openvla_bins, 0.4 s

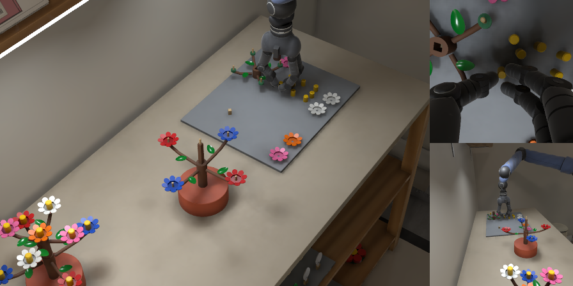R 188 -177 2065, 5 72 70, 93 22 -29, 5, tips 0 -16 176, 15 14 178, -15 10 177. Base. Camera 1390, -3 -70 -71

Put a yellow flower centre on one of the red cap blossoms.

127 118 119 128 128 128 4 128 128 128 128 128 128 128 128 128 128 128 128
